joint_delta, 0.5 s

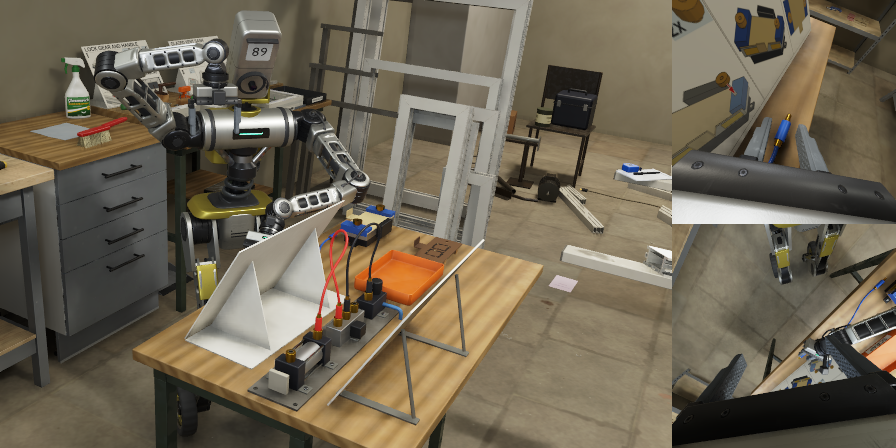R joints 153 43 -108 109 -40 102 -117, 297 -168 371, 0 0 -100, 0 100 0, 110. L joints 66 11 -87 88 -149 49 49, 524 -121 28, 57 -51 -64, -67 -74 0, 35. Torso joints 410. Base. Camera 2128 -694 865, -83 42 -37, 42 90 7

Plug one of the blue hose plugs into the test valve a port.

L489499495488492484495465
